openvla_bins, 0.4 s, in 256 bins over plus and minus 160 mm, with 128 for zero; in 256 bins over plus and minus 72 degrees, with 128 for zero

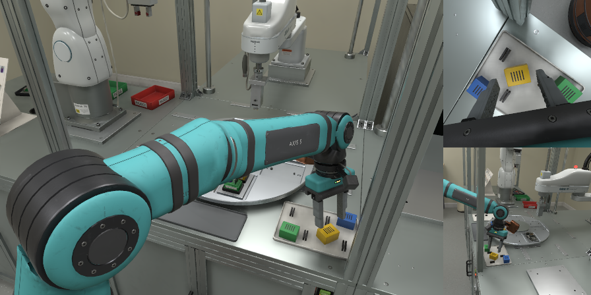R 265 171 798, 12 94 33, -90 24 -37, 58. Base. Camera 647, 0 -84 -54

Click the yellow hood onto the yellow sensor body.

129 147 140 128 128 128 135 128 128 128
